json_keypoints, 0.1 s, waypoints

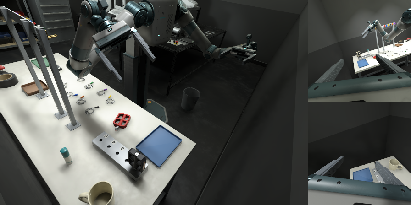R 437 -599 399, 87 -2 -50, -24 -90 -38, 128. L 621 -6 337, -17 -98 -8, -98 17 -11, 128. Camera 765 -942 642, -43 64 -64, 77 63 10
{"right": {"points": [332.8, -596.5, 459.3, 454.4, -532.8, 427.1, 419.1, -665.4, 371.6]}, "left": {"points": [641.0, 112.0, 347.0, 548.6, 6.9, 329.3, 693.5, -18.8, 345.4]}}

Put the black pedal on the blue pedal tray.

{"right": {"points": [332.7, -596.0, 484.6, 454.3, -532.4, 452.6, 419.1, -665.0, 397.2]}, "left": {"points": [640.5, 111.6, 372.8, 548.2, 6.5, 355.1, 693.0, -19.2, 371.5]}}
